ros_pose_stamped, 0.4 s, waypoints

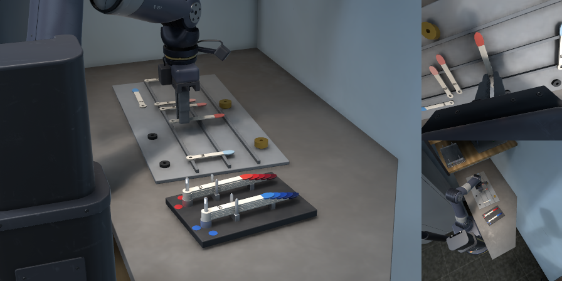R 336 -324 818, 0 0 -100, -100 3 0, 11. Base. Camera -954 25 1402, 86 -27 -43, -31 -95 -1
pose: {position: {x: 0.3357, y: -0.3245, z: 0.8182}, orientation: {x: 0.696, y: -0.718, z: 0.001, w: 0.001}}
gripper: {position: 0.0109}
base: {forward: 0.0000, left: 0.0000, turn_left: 0.000}

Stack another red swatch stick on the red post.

pose: {position: {x: 0.2829, y: -0.3146, z: 0.8483}, orientation: {x: 0.705, y: -0.709, z: 0.002, w: 0.000}}
gripper: {position: 0.0000}
base: {forward: 0.0001, left: 0.0000, turn_left: 0.000}
